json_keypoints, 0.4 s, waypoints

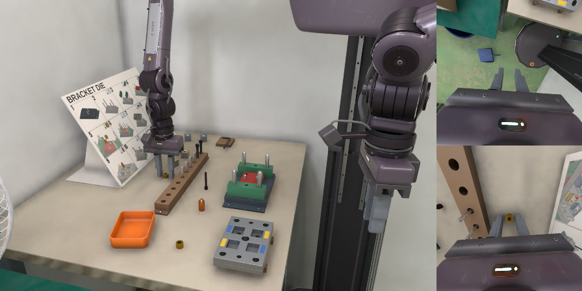R 163 -493 15, 0 0 -100, 38 -92 0, 27. L 299 138 186, 1 0 -100, -86 -50 0, 24. Camera 841 251 531, -72 -57 -39, -62 79 -1
{"right": {"points": [163.3, -493.7, 134.7, 154.3, -471.6, 14.8, 172.3, -515.2, 14.7]}, "left": {"points": [297.9, 138.7, 306.0, 279.5, 127.3, 186.0, 317.6, 149.5, 186.1]}}

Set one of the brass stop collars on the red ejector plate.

{"right": {"points": [165.1, -494.7, 138.4, 160.0, -484.1, 18.6, 167.5, -502.7, 18.3]}, "left": {"points": [298.5, 139.0, 305.7, 280.1, 127.5, 185.6, 318.2, 149.7, 185.7]}}
